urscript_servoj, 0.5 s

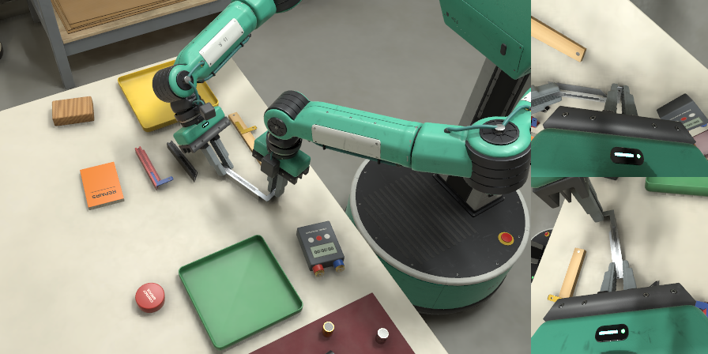R joints 68 18 -67 47 -76 82 -87, 737 -86 19, -19 62 -76, 95 31 1, 12. L joints 87 14 -102 75 -95 75 -99, 671 22 23, 8 2 -100, -30 95 0, 9. Torso joints 588. Camera 1124 644 1036, -35 -51 -79, -85 53 3
servoj([1.1873, 0.3127, -1.1675, 0.8177, -1.3233, 1.4347, -1.5120]) # right
rq_move(227) # right
servoj([1.5118, 0.2376, -1.7887, 1.3130, -1.6589, 1.3121, -1.7300]) # left
rq_move(234) # left
set_torso([0.588])

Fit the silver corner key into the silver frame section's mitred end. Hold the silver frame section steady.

servoj([1.1867, 0.3115, -1.1681, 0.8153, -1.3237, 1.4346, -1.5122]) # right
rq_move(255) # right
servoj([1.5104, 0.2154, -1.7857, 1.2885, -1.6561, 1.3150, -1.7323]) # left
rq_move(255) # left
